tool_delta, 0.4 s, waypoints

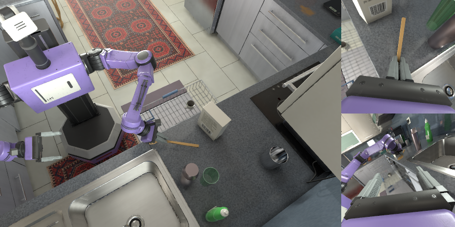R -445 917 309, 98 7 17, 14 27 -95, 94. L 15 986 368, 69 72 -10, -14 0 -99, 8. Camera 1318, 4 89 46, 100 -5 0

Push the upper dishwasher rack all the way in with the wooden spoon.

R500500501500500500500 L493393516459530519492
